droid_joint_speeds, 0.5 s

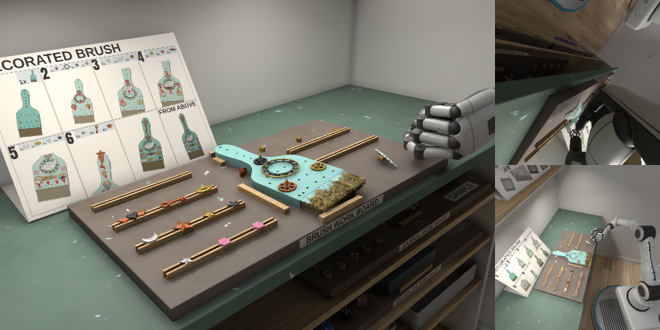R joints 91 48 75 18 123 86, 310 -599 877, 97 -23 -13, 17 92 -35, 4, tips 25 48 155, 25 83 157, 9 64 89, -14 61 80, -31 59 72. Torso joints 369. Base. Camera 183 320 1205, 44 -80 -41, -89 -46 -4

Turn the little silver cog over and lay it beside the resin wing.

[0.03, 0.14, 0.03, 0.17, 0.19, 0.31, 1.00, 0.000, 0.000, 0.000, 0.000, 0.000, 0.000, 0.000, 0.000, 0.000, 0.000, 0.000, 0.000, 0.000, 0.000, 0.000, 0.000, 0.000, 0.000, 0.000]
